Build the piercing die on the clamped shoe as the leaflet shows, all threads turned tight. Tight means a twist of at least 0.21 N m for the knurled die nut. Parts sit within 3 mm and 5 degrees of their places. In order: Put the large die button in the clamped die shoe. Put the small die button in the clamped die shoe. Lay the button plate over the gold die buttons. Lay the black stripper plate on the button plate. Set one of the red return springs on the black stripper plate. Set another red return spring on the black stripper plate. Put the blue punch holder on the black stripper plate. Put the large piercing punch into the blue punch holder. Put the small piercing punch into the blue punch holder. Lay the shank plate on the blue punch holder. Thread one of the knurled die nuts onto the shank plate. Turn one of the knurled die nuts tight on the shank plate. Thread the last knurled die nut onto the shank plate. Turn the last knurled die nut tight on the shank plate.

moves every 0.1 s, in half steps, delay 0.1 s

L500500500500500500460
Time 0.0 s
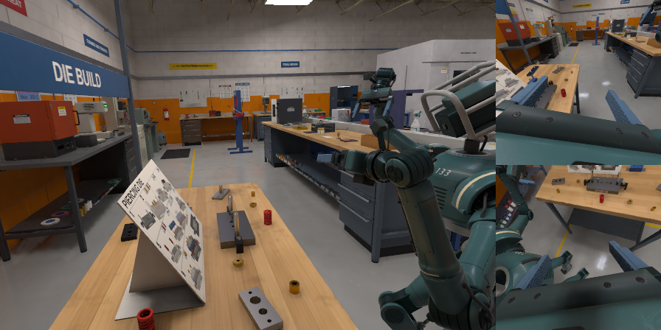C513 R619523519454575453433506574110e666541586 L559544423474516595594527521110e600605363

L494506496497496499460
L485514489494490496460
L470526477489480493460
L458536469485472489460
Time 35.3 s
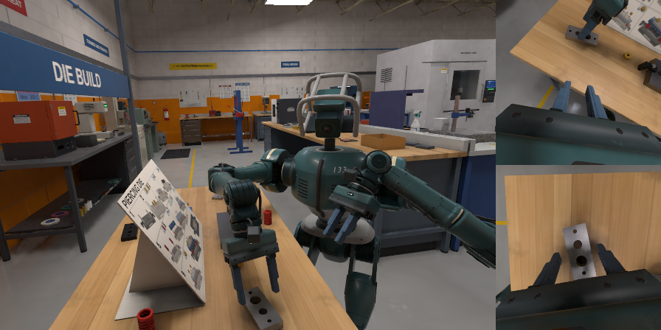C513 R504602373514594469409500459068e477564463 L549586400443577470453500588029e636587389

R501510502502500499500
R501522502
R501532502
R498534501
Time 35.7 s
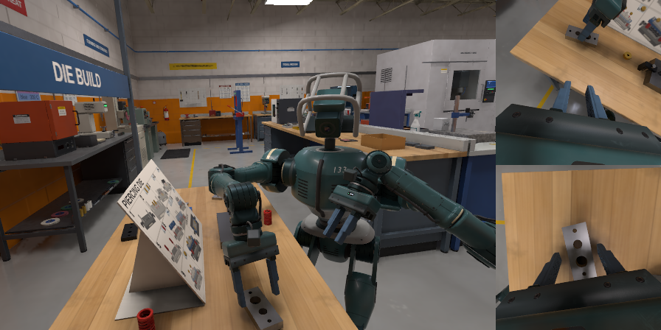C513 R504605374514594469409500459068e477565463 L549586400443577470453500588029e636587389

R498530501
R500520500
R500510500
R500504500
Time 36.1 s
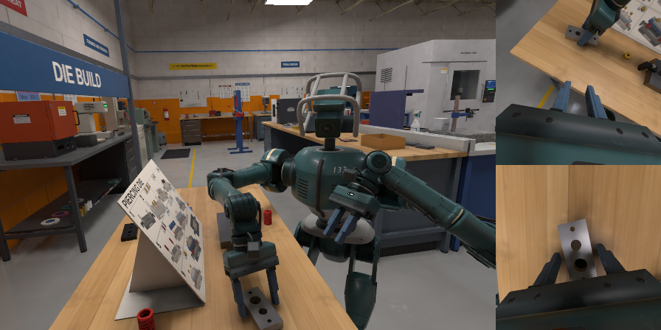C513 R504611374514594469409500459068e476568463 L549586400443577470453500588029e636587389

hold
hold
R500500500500500500460
R500500500500500500460
R500500500500500500460
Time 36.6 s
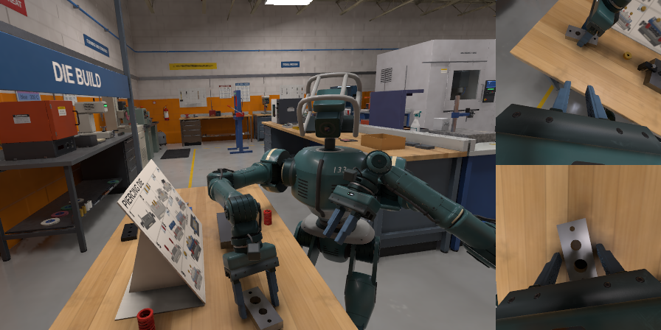C513 R504611374514594469409500459057e476568463 L549586400443577470453500588029e636587389

R500500500500500500460
R500500500500500500460
R500500500500500500490
R500500500500500500490
R500500500500500500490
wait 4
R500484500
R501464502
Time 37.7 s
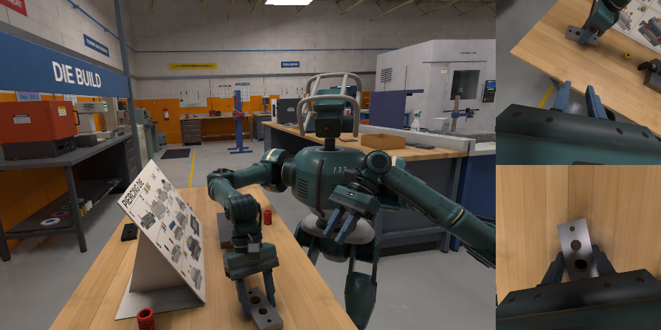C513 R504611374514594469409500459050e476568463 L549586400443577470453500588029e636587389

R499426509499504498500
R495398526497506499500
R489396549498506501500
R484412572500506500500
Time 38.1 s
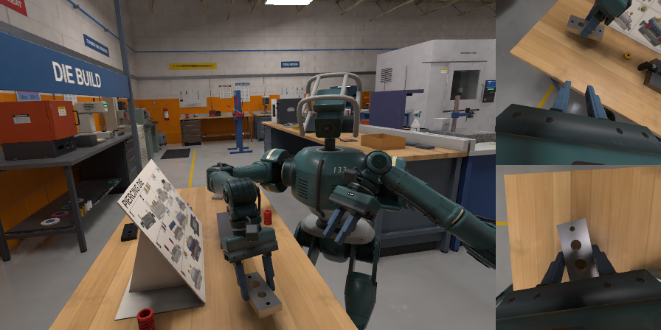C513 R503596377513594469408500462050e474559467 L549586400443577470453500588029e636587389

R483432590500506500500
R481448603500506500500
R480466610500508500500
R478476613500508500500
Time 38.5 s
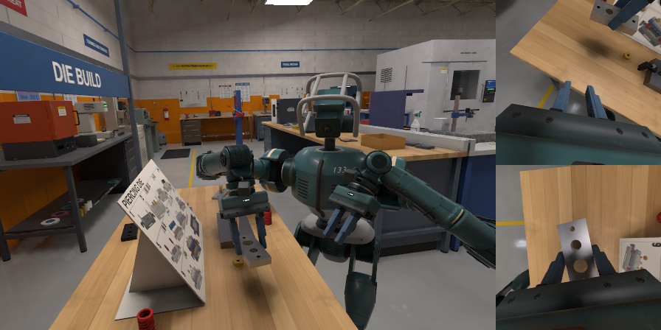C513 R499584396511594468406500466050e461555482 L549586400443577470453500589029e636587389

R478480613500506500500e450496594
R478480613500506500500e457496595
R478480613500506500500e464500597
R478482613502506499500e470504597
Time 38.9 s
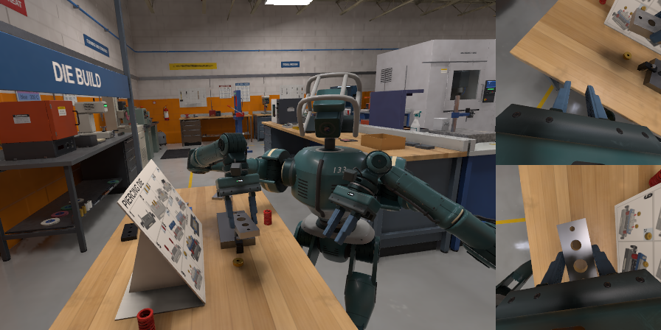C513 R495580420510594467404500471050e452554502 L549586400443577470453500588029e636587389

R478482613502508499500e477504598
R478482613500508500500
R479486615500506500500
R478494613500506500500
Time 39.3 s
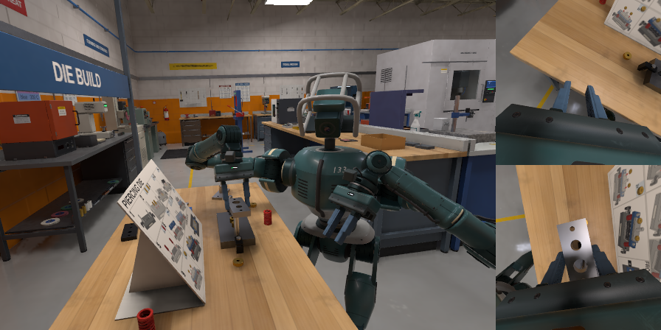C513 R490577443508594466403500476050e448556523 L549586400443577470453500588029e636587389

R480512610500508500500
R481530603500508500500
R485558580502506499500
R490576553502506499500
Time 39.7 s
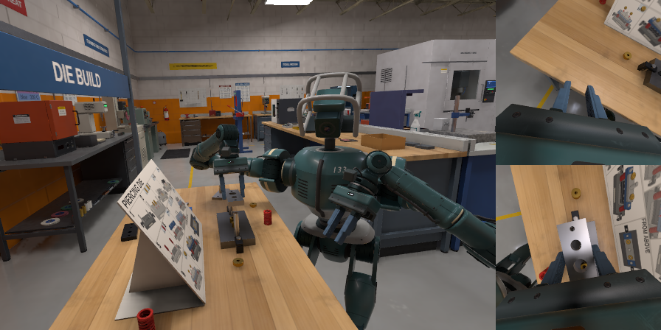C513 R486582465506594466402500481050e450564546 L549586400443577470453500589029e636587389

R495570526
R499546509
R501520502500502500500
hold
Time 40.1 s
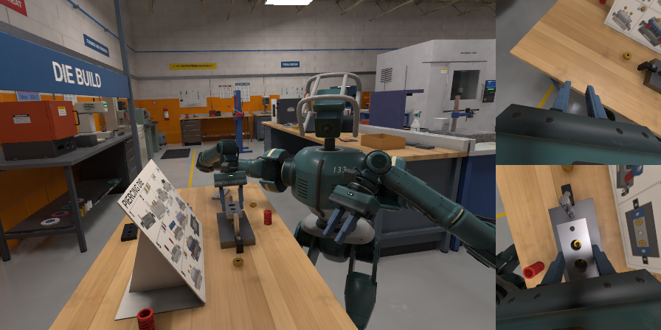C513 R485595470506594466401500483050e452568553 L549586400443577470453500588029e636587389

hold
hold
R502502499500498500500
R503508501499498498500
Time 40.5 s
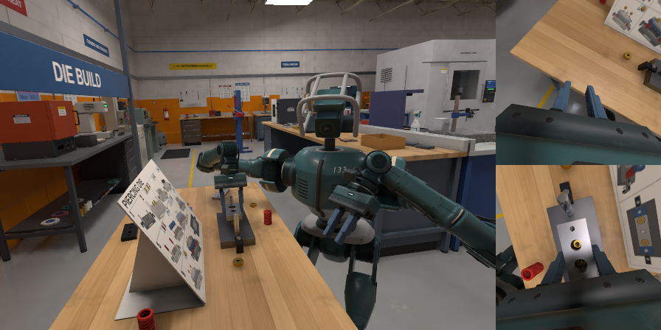C513 R485595470506594466401500483050e452568553 L549586400443577470453500588029e636587389

R503514501
R501518502
R500528500
R501536502
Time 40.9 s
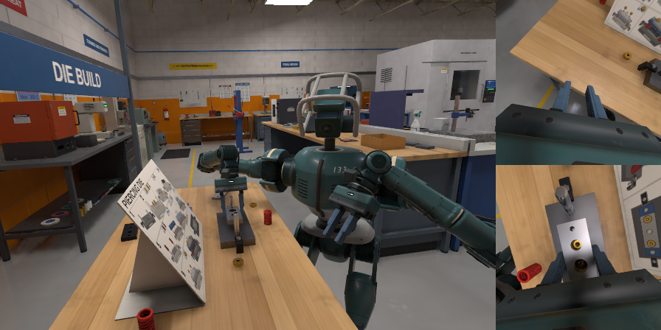C513 R485600470507594466401501483050e452570555 L549586401443577470453500588029e636587389

R500532500
R500520500
hold
hold
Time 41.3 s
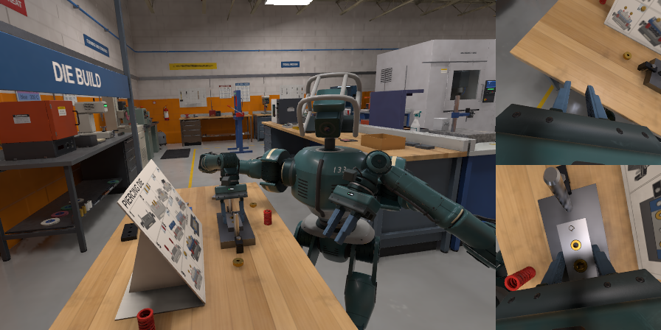C513 R485606470507594466401501483050e453571556 L549586400443577470453500588029e636587389

hold
R502502499500500500518
hold
hold
hold
